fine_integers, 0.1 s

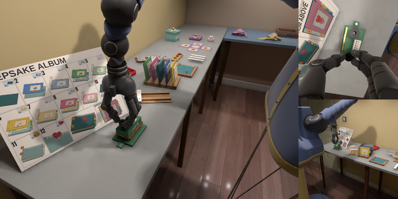R 610 118 94, 0 -1 -100, -99 -15 0, 16, tips 0 -20 176, 15 17 177, -15 20 178. Base. Camera 303 552 509, 36 -77 -54, -90 -43 1
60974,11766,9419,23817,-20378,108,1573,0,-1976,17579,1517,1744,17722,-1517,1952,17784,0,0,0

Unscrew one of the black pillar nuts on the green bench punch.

60893,11995,9412,27765,-14483,-1,56,0,-776,17179,1517,1007,17428,-1517,832,17381,-1,5,3
